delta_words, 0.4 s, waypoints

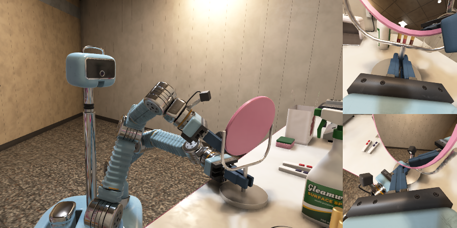R 152 213 619, 81 58 -10, -13 0 -99, 0. L 217 297 586, 55 7 -83, -83 0 -55, 12. Camera 1245, 1 19 98, 100 -4 0

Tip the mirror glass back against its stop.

R right 8 down 5 near 12 tipaway 0 L down 11 near 1 tipleft 1 close 11
